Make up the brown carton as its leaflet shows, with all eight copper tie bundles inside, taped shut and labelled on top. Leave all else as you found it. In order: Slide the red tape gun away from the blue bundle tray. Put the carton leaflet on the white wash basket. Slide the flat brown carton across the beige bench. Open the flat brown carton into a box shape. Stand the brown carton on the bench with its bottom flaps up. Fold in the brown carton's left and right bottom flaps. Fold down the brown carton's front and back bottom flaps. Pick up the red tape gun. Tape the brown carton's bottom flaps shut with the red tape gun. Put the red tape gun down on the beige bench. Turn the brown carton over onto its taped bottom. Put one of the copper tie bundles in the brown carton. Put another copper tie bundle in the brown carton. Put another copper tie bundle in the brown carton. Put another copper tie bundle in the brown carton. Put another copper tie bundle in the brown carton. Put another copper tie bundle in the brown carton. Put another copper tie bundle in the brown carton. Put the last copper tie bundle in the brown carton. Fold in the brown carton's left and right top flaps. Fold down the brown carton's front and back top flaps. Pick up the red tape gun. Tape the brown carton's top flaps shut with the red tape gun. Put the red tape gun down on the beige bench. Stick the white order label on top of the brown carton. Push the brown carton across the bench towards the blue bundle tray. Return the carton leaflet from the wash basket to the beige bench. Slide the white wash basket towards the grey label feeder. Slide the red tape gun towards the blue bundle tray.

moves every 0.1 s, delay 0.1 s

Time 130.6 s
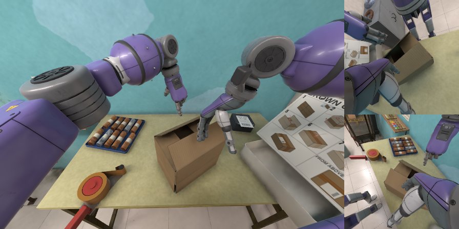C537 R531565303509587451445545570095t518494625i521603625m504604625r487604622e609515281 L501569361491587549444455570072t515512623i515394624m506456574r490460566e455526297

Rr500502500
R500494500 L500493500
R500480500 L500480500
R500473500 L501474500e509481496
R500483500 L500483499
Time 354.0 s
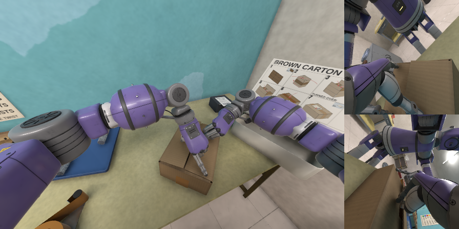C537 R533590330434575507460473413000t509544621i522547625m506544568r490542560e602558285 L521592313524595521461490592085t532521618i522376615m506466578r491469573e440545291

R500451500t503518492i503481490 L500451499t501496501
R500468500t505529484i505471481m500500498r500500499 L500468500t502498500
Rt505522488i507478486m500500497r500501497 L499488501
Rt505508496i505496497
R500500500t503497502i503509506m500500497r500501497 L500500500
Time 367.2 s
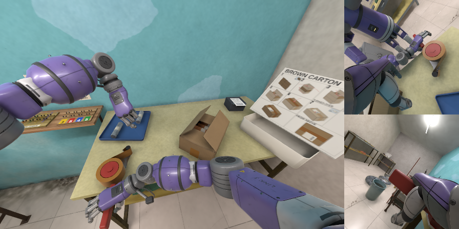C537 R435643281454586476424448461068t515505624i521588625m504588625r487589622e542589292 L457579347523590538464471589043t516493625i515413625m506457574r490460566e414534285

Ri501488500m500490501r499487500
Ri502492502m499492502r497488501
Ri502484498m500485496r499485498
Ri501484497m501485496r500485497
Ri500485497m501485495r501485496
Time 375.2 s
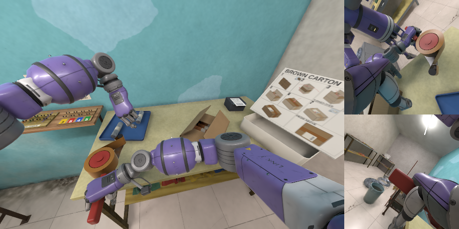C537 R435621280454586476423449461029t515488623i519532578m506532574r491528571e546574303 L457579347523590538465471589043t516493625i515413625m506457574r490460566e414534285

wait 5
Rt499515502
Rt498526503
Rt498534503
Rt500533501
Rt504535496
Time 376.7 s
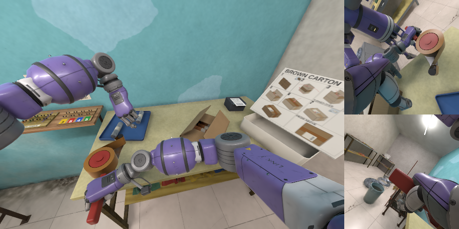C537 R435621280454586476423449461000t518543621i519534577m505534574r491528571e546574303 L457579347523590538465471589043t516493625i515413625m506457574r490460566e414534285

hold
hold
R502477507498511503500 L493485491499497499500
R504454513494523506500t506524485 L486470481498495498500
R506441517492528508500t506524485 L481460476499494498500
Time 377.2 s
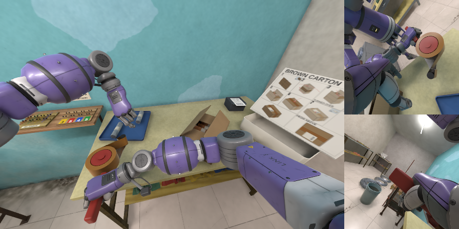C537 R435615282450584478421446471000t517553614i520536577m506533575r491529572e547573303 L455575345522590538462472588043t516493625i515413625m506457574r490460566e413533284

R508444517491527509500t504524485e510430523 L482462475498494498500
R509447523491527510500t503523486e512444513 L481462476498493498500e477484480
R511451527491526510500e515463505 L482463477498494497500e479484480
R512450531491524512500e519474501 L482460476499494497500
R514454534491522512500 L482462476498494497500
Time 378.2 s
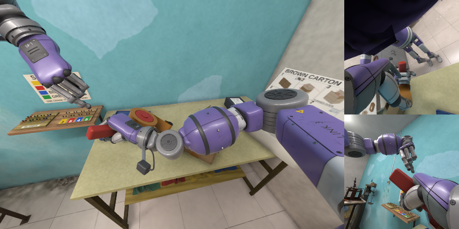C537 R445568311416554506456425549000t516555613i520537577m506533574r491528571e568543310 L438539322521590538443480579043t516493625i515413625m506457574r490460566e392520265

R519468545495515514500 L504494491498493497500
R519469546495514514500 L512504496498493497500e496500494
R519471545495512514500 L517513500498493497500
R519471547496512515500 L524522504498492497500
R519474547496512515500 L528530507498492497500
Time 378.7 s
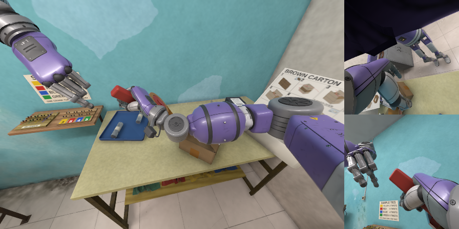C537 R456550337408529525493424565000t516555613i520537577m506533574r491528571e575547308 L442538319521590538431486571043t516493625i515413625m506457574r490460566e390520261

R519473548497511515500e500502500 L531533509498492497500
R520474547497510515500 L532534509498493497500
R519474547498510515500 L532534509498493497500
R519476547498510515500 L532534509498492497500e506512510
R519475548499509516500 L533535510498492496500e507512510
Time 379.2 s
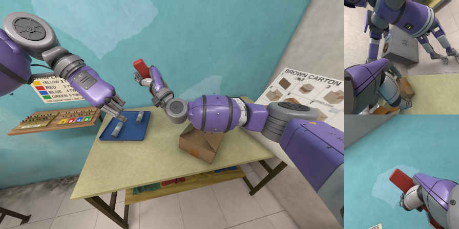C537 R465536362409505541527432568000t516555613i520537577m505533574r491528571e574550307 L458555323520591537421492561043t516493625i515413625m506457574r490460566e391527265

R520476548499508516500 L532535510499492496500
R519476548499508515500 L532534510499492497500
R519477549499508515500e479498507 L532535509499492497500
R518477549500508516500e474495508 L532534509499492497500
R517478545500508515500e472495507 L529532508499493497500
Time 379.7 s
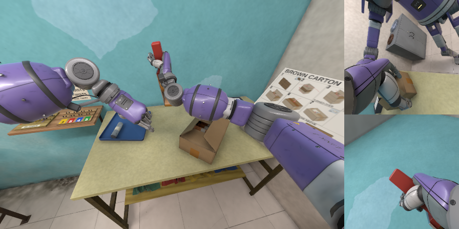C537 R475524385416482552552444565000t516555613i520537577m505533574r491528571e566552309 L473572327520591537414498551043t516493625i515413625m506457574r490460566e396534271

R511485528500505509500e481496503 L519519505499495498500
R504494510 L507507502
R500498500500501500500
hold
hold
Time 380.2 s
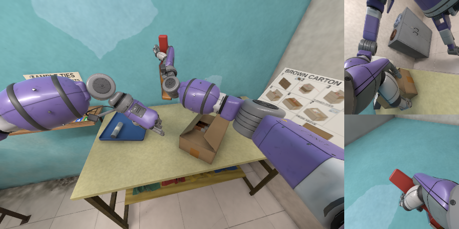C537 R480518398424470557564453561000t516555613i520537577m505533574r491528571e557551311 L482580330519591537410501544043t516493625i515413625m506457574r490460566e400538275

R499499500499500498500
hold
L500499499
R500499499
hold
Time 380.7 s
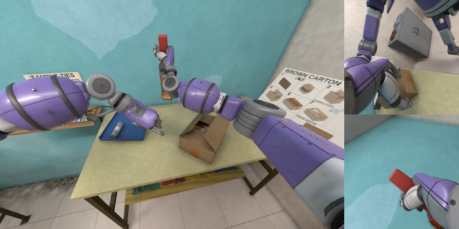C537 R480518398424471558564453561000t516555613i520537577m505533574r491528571e558550311 L481580330519591537410501544043t516493625i515413625m506457574r490460566e400538275

L500500499
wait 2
B501500496
B504499485
B509499469
B514498453
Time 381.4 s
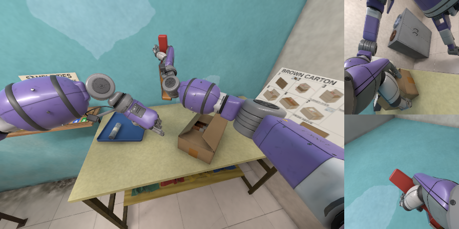C537 R480518398424471558564453561000t516555613i520537577m505533574r491528571e557551312 L481580330519591537410501544043t516493625i515413625m506457574r490460566e399538273

B518497440
B520496431
B520496427
B521496425
B520497429
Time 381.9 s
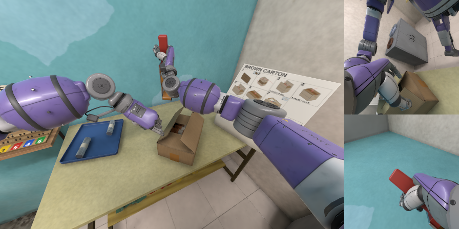C537 R480518398424472558564453561000t516555613i520537577m505533574r491528571e558550311 L482580329519591537410501544043t516493625i515413625m506457574r490460566e400538274

B518497438
B514497449
B510498464
B505499481
hold
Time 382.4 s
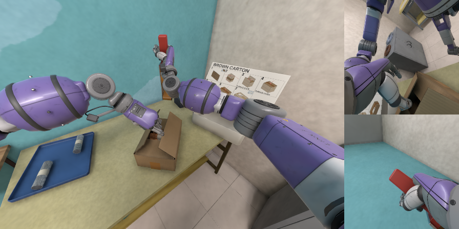C537 R480518398423472558564453561000t516555613i520537577m505533574r490528571e557550311 L481580329519591537410501544043t516493625i515413625m506457574r490460566e399538273

hold
hold
hold
hold
hold
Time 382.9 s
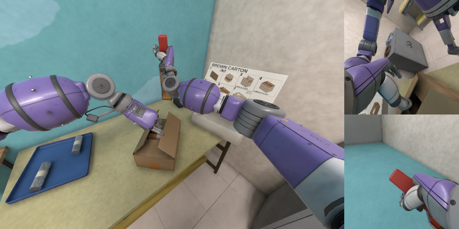C537 R480518398424471558564453561000t516555613i520537577m505533574r490528571e558550311 L481580330519591537410501544043t516493625i515413625m506457574r490460566e400538274

hold
R500501500 L500501500
R501510504498500500500 L498507500
R501521509495500500500 L496513501
R501527512493500500500 L494517501
R501527512493500500500 L494517501
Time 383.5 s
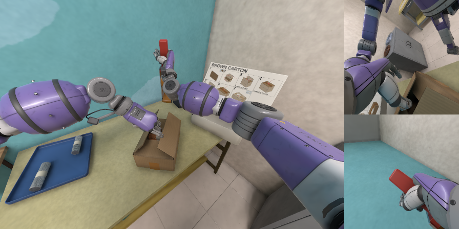C537 R480524400424474559564456563000t516555613i520537577m505533574r490528571e557552311 L480583330519591537410501544043t516493625i515413625m506457574r490460566e399540274

R502527512493500501500 L495518501
R502527512493500501500e494505499 L497517501
R502528512493500500500e494504499 L499517500
R502527512493500500500e493505499 L501517500
R501528512493500500500e492506499 L501518500
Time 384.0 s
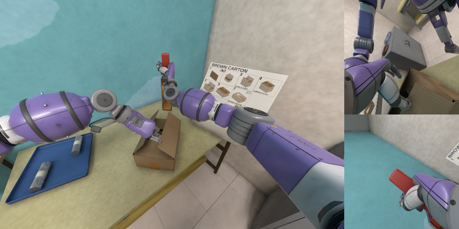C537 R481538407424479562565466568000t516555613i520537577m505533574r490528571e554556310 L479592330520591537410501544043t515493625i515413625m506457574r490460566e399544273

R501527512493500500500e491506499 L501518500500499500500
R502527512493500500500e490505499 L502517500
R502526512493500501500e489504499 L503518500
R502527513493500501500 L503519500
R501528513493500500500 L503520499
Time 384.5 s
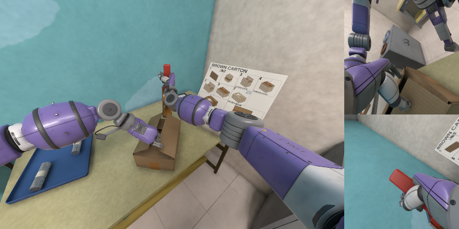C537 R482553413424485563565475572000t515555613i520537577m505533574r490528571e549559309 L480601331519591538410501544042t514492624i515414625m506457574r490460566e400548273

R501526512493500500500 L502520500
R501526511493500500500 L502520500
R501521506494500500500 L501519500t503501500e503506501
R500515500496500500500 L501516500
R498506491 Lt504501500i501499500
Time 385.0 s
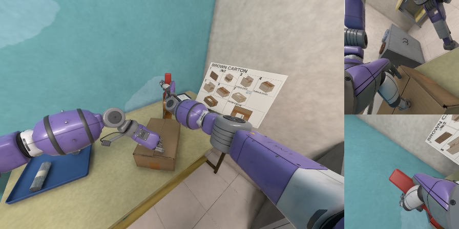C537 R483566417424490564565484574000t515555613i520537577m505533574r490528571e541562308 L481608331519590538410501544041t513492624i514415625m506457574r490460566e401552274

R497500484498500499500 Lt505501500
R497497481e525505499 L500509501499500500500
R497497480t504523486e522503499 Lt506501501i502498501
R496497481t503523486e518503499
R496497482498500500500e515503499 Lt507501501i502497501
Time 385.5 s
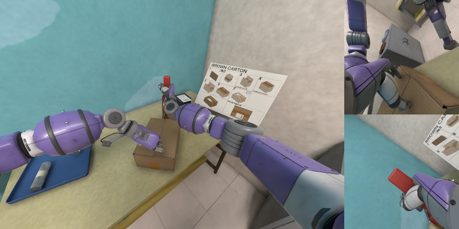C537 R481566409424491564565484574000t515555613i520537577m505534574r490529571e550565308 L481608331520590538410501544042t513493624i514415625m506457574r490460566e401552274

R498498489e510501499
R499497496t503523486i499495500e504499500
Re501499501 Lt508501500i502496500
hold
Li501496500
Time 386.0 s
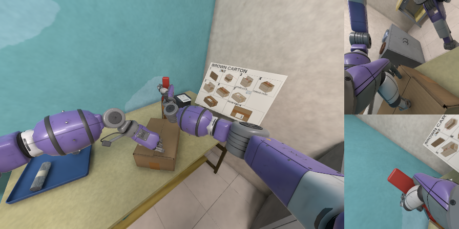C537 R480565404424490564565484575000t514555613i520537576m505534574r490529571e554566307 L481608331520590538410501544041t514492624i515415626m506457574r490460566e401552274

Li501496500
R499499500 Lt508502500
R499499496497501499500 Li501495500
R498499491496501500500
R498500488495500500500
R498500488495500500500 Lt507502501
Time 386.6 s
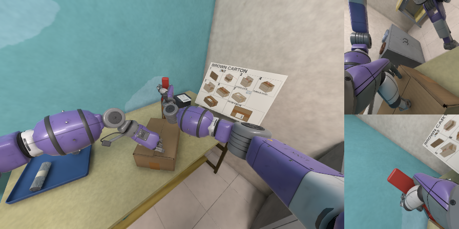C537 R480565401424491564565486575000t514555613i520537576m505534574r490529571e555567306 L481608331520590538410501544041t514492624i515415625m506457574r490460566e401552274

R498500489
R498500491496501500500 Li501494500
R498499495 Lt506502501i500494500
Rt506522487
hold
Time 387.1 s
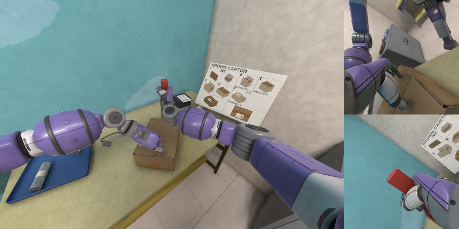C537 R479565397424493565565487575000t514555613i520537576m505534575r490529571e558568305 L481608331519590539410501544043t514492624i515412626m506457574r490460566e401552274

Rt506522487 Lt503497500i501503500m500500499
Lt502488500i501512500m500500497r500500498
Lt503479498i502521499r500500497
R500500500496500500500 L500509500i502521499m500500497r500500497
R499501495495500500500 Lt504487499i503516499m500500497r500500497
R498501491494500501500e505497501 Lt503499500i502507499m500500497r500500497
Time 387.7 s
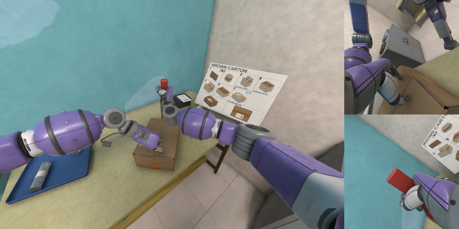C537 R479565397424493564565487575000t515555613i520537577m505534575r490529572e558568305 L481608331520590538410501544027t512480624i514420625m506457571r490460563e401552274

R497501491e504497501 Lt503505501i502502500m500500497r500500497
R498500496t504522487e502497502 Lt503507501i501499500m500500497r500500497
Re500498501 Lt503509501i501497500m500500497r500499498
Lt503510501i501496500m500499499
Rt504523486 Lt503511502i501495501m500500501r500499501
Lt503512501i501495501m500500503r500499502
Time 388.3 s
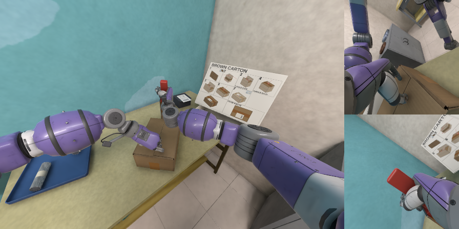C537 R479565394423493564564488576000t514555613i520537577m505534575r490530573e560568305 L481608331520590538410501543024t512478623i514422625m506457566r490460559e401552274

R499499499 Li501494501m500500503r500500503
R499494499 Lm500500503r500500503
R499487499 Lt504507501m500500503r500501503
R499483498
R499484498 Lt504507501m500500502
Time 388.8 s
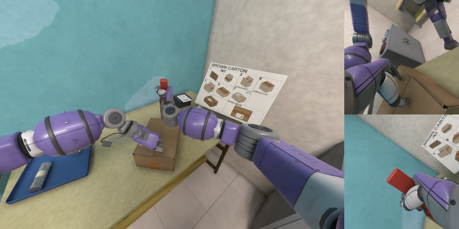C537 R479562394423493564564488576000t514555613i520537577m505534575r490530573e561567305 L481608331520590538410502544031t511485624i514421625m506456570r490459563e401552274

R499484499 Lr500500501
R499484499e502488505 Li501494500
R499483498496502500500e502488505
R499485497497502500500e502490504
R499485495498501500500e502492503 Lm500500501
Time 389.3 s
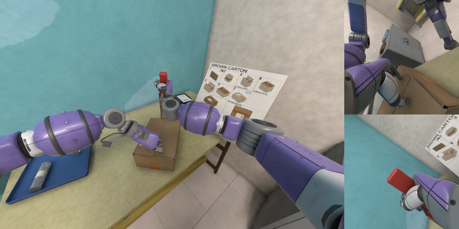C537 R478554393423492564564487576000t514555613i520537577m505534575r490530573e562563307 L481608331520590538410501543032t511485624i514420625m506456572r490460564e401552274

R499486494499501500500e502494502
R499493496e501496501 Lr500500501
Re500497501
Rt505522486
Ri499495498
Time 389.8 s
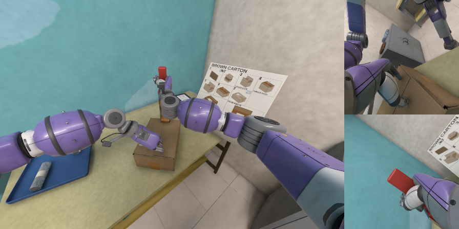C537 R478549391424492564565486575000t515555613i520537577m505534574r490528570e562562307 L481608331520590539410501543032t511485624i514420625m506456573r490460565e401552274

Rt504522486i500496497
R500500501i500497496
R500501501i500497495
R500502501t503521487i500497495
R500503501
hold
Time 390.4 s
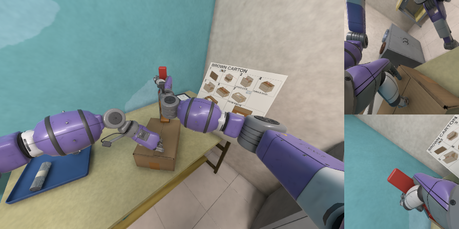C537 R478549391424492565565487575000t515557612i521538576m505534574r490528570e562561308 L481608331520590539410501543032t511485624i514420625m506456573r490460565e401552274

R500504500
R498505495499500500500
R497505488497500500500
R496505484495500501500
R496505485495500501500
R497504490
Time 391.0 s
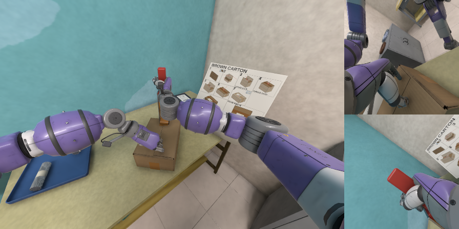C537 R477550388424494565565489575000t515557612i521538576m505534574r490528570e563562307 L481608331520590539410501543032t511485624i514420625m506456573r490460565e401552274

hold
hold
hold
L492495502
L482484504t504508501i501493501
L470480509t503506500i501495500m500500501r500500501
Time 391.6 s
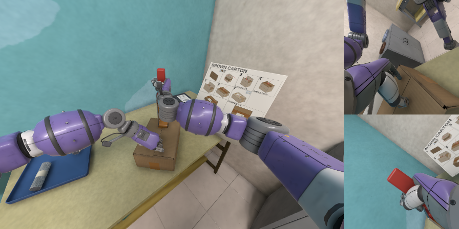C537 R477550384424496565565492576000t515557612i521538576m505534574r490528570e564562307 L480608331519591538410501544036t512488624i514417625m506456573r490460565e401552274

L460486511t501504500
L455493512499500500500e489495490
L453495513t500501500e491494492
L453496515499501501500
L457496517499501501500
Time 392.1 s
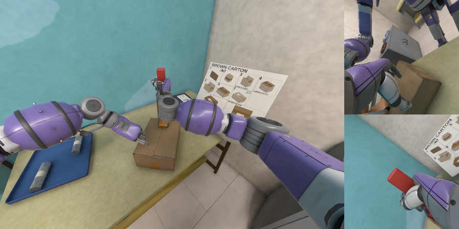C537 R477550384424496565565492576000t515557612i521538576m505534574r490528570e564562307 L461601336520591537410502544046t515495625i515412625m506456574r490460566e395549269

L465497521498501501500
L474498523498501501500
L485499517
hold
L499500501
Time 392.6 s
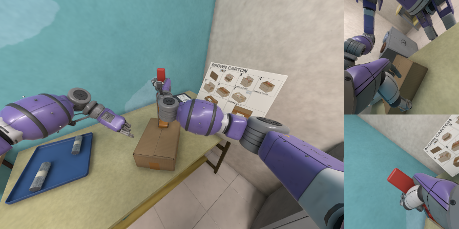C537 R477550384424496565565492576000t515557612i521538576m505534574r490528570e564562307 L444599345520592534411502546046t515495625i515412625m506456574r490460566e399548273

hold
R499502498
R498502490502500500500
R496502480505500500500
R495501475506501500500 L500501500
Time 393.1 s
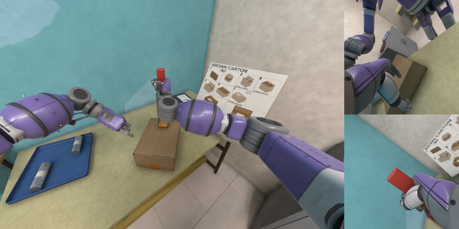C537 R476550383424496565565492576000t515557612i521538576m505534574r490528570e564562306 L444599346519592535411501545046t515495625i515412625m506456574r490460566e399548273

R494500474506501500500
R494500474506500500500
R494500474506500500500
R495500473506500500500
R495500473505500500500
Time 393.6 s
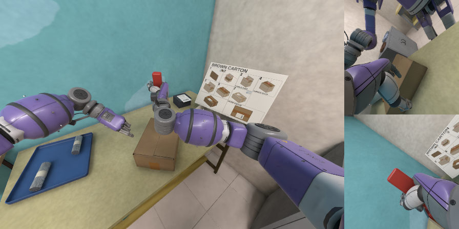C537 R474549371424491565565485574000t515557612i521538576m505534574r490528570e564567304 L444599346519592535411501545046t515495625i515412625m506456574r490460566e399548273

R495500474505500500500
R494501474505500499500
R495501474505501499500
R495501474505501500500
R495502473505500500500
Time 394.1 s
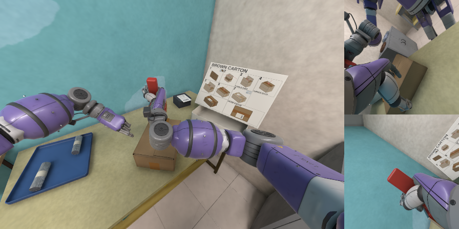C537 R471549357425486564565477572000t515557612i521538576m505534574r490528570e563571303 L444599346519592535411501545046t515495625i515412625m506456574r490460566e399548273

R495502474505500500500
R495503474504500499500
R495503474504500499500
R495503474504500500500
R495504474505500500500
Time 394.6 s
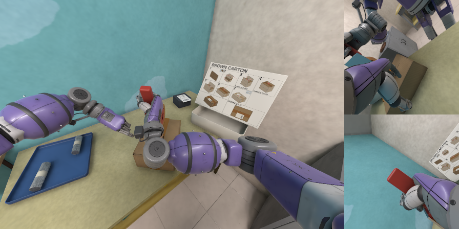C537 R469549343425482563565470570000t515557612i521538576m505534574r490529571e561576300 L444599346519592535411501545046t515495625i515412625m506456574r490460566e399548273

R494504474504500500500
R494505474504500499500
R495505474504500500500
R495505474504500500500
R495505474504500500500
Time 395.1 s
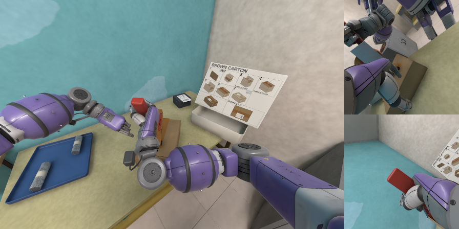C537 R467550330424478562565463566000t515557612i521538576m505534575r490529571e557581298 L444599346519592535411501545046t515495625i515412625m506456574r490460566e399548273

R495505474503500500500t504520487
R494507474503500500500
R494507474503500500500t503520487
R495507475503501500500
R495507475503500500500t502520488
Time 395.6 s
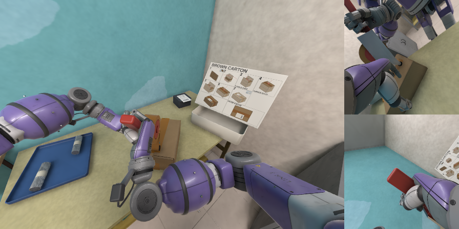C537 R464551316424474560565457563000t516557612i521538576m505535575r490529571e553586294 L444599346519592535411501545046t515495625i515412625m506456574r490460566e399548273

R495507475503500500500
R495507477502500500500
R496505485
R498504494499500501500
hold
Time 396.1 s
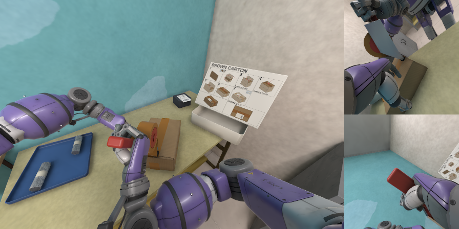C537 R462553305424471558564451559000t515557613i521538576m505535575r490529572e549590290 L444599346519592535411501545046t515495625i515412625m506456574r490460566e399548273

hold
R498506491501500500500 L501500506499500501500
R497508480505500500500 L502500511
R496510473507499499500e496514484 L503500513499501501500
R496509473508499499500 L502500513499501500500
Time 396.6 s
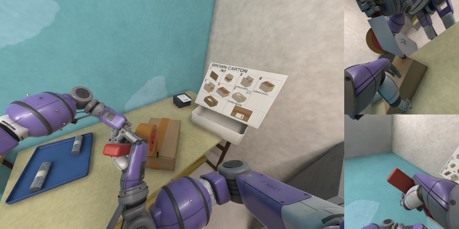C537 R461554302424469557564448557000t515557613i521538576m505535575r490529572e548591289 L444599347518592534411501545046t515495625i515412625m506456574r490460566e402548275

R495508472508500499500t504520488 L502500513499501501500
R495505473510500499500t503520488r500501497 L505499512499501501500
R495511473511500498500 L516500507
R495515473513499497500t502520487e501510487 L530501501499500500500e508498506
R495519474515499496500e502510487 L545502495e505499503
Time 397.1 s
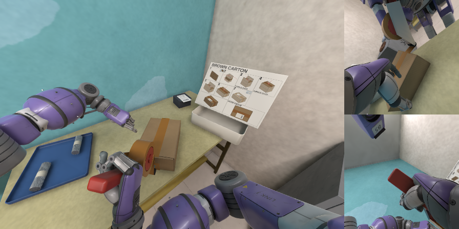C537 R459559286423462551563438547000t516556613i521538576m505534574r491528570e546597283 L448599353518593532412501547046t515495625i515412625m506456574r490460566e410547281

R495523473516500496500t501521487e500506491 L554502492e506501504
R495523474517500496500 L559502490e509503505
R494523475516500496500e497504493 L558503490e512502507
R495523479516500496500e500507489 L549506491
R496523482515499496500e500506491 L539509493
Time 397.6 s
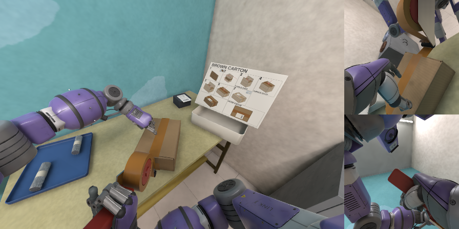C537 R457570272421454540559425530000t515557613i521538576m505534574r491527570e545600277 L474600350518593531412501547046t515495625i515412625m506456574r490460566e414548284

R497522489513499497500 L522516496
R498520495511500497500 L507520499
R499517501509500497500 L500520500
R500514506507500497500e502499501 L499515500
R501508511e505501499 L500510499
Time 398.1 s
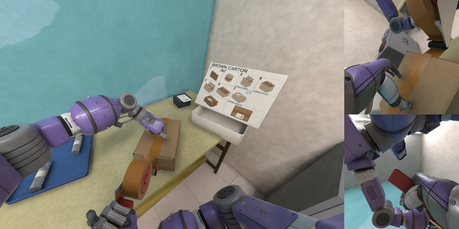C537 R455581267419450531556418514000t515557613i521538576m505534574r491527570e545602275 L484607348518593531412502547046t515495624i515412625m506456574r490460566e419551286

R502502515502500499500e506500502
R501494517e506497507 L499509501
R501487516502500499500 Lt503497501i501499501
R501485514
R501484514503500499500 Lt504497500
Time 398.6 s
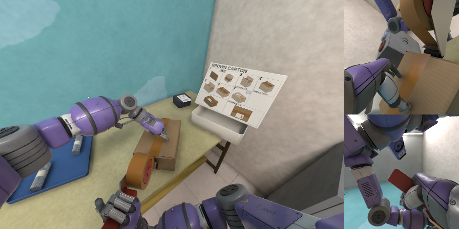C537 R456581273419449529556418512000t515557613i521538576m505534574r491527570e547602276 L484608348518593532411501546047t513496624i515412625m506456574r490460566e418552286

R501484514
R501484515 Lt503496500i501504500
R501485515 Lt503491501i501510500m500500497r500500497
R501484515 Lt502488501i501512500
R501484516 Lt502490500i501508500m500500497r500500497
